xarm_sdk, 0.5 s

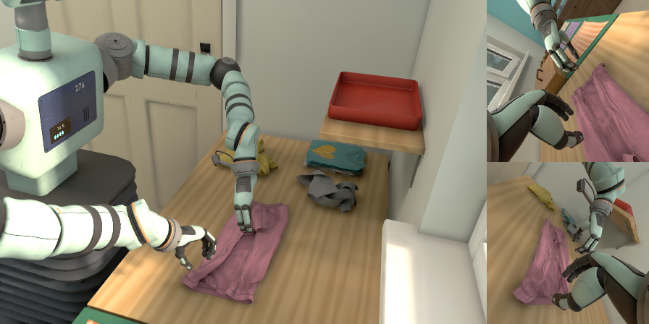R 450 -107 92, 16 8 -98, 51 85 15, 31, tips 12 18 104, 18 61 105, 4 61 105. L 518 32 102, 20 5 -98, -21 98 1, 30, tips 12 -18 104, 18 -61 105, 3 -61 105. Base. Camera 719 -689 723, -24 82 -52, 95 30 2
right.set_servo_cartesian([450.1, -107.3, 92.5, 171.2, 5.1, 148.1])
right.set_gripper_position(325)
right.move_thumb(12.4, 17.7, 104.2)
right.move_index(17.9, 61.1, 105.2)
right.move_middle(3.6, 61.3, 105.4)
left.set_servo_cartesian([518.3, 32.2, 102.3, 179.7, 12.1, -168.0])
left.set_gripper_position(320)
left.move_thumb(12.3, -18.1, 104.2)
left.move_index(18.0, -61.1, 105.2)
left.move_middle(3.3, -60.9, 105.4)
base.move(0.0, 0.0, 0.0)

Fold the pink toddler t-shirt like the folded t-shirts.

right.set_servo_cartesian([435.2, -107.1, 79.4, 175.4, 6.1, 164.4])
right.set_gripper_position(346)
right.move_thumb(12.4, 16.8, 104.2)
right.move_index(17.9, 62.1, 105.2)
right.move_middle(3.6, 62.6, 105.4)
left.set_servo_cartesian([540.3, -35.6, 88.3, 179.2, 9.5, -171.7])
left.set_gripper_position(339)
left.move_thumb(12.3, -17.1, 104.2)
left.move_index(18.0, -62.1, 105.2)
left.move_middle(3.3, -61.9, 105.4)
base.move(0.0, -0.1, 0.0)
